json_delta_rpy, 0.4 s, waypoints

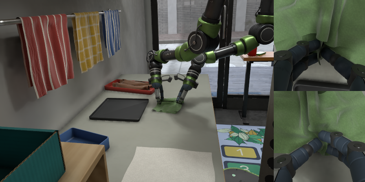R 362 139 26, 39 14 -91, 50 -86 9, 0, tips 0 -4 146, 12 7 148, -12 16 145. L 455 197 24, -7 -11 -99, -53 85 -5, 0, tips 0 11 146, 12 -7 148, -12 -6 147. Base. Camera -345 1127 515, 68 -65 -33, -70 -71 -6

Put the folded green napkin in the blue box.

{"right": {"position": {"x": -0.3, "y": -0.4, "z": 15.6}, "rotation": {"roll": -2.2, "pitch": -1.5, "yaw": 0.6}, "thumb": {"thumb_x": 0.0, "thumb_y": 21.0, "thumb_z": -12.3}, "index": {"index_x": 0.0, "index_y": -20.2, "index_z": -9.8}, "middle": {"middle_x": 0.0, "middle_y": -9.9, "middle_z": -3.5}}, "left": {"position": {"x": -0.8, "y": -0.5, "z": 16.2}, "rotation": {"roll": -2.3, "pitch": -1.2, "yaw": 0.3}, "thumb": {"thumb_x": 0.0, "thumb_y": -12.0, "thumb_z": -5.0}, "index": {"index_x": 0.0, "index_y": 11.0, "index_z": -5.0}, "middle": {"middle_x": 0.0, "middle_y": 9.0, "middle_z": -4.0}}, "base": {"forward": 0.0, "left": 0.1, "turn_left": 0.0}}
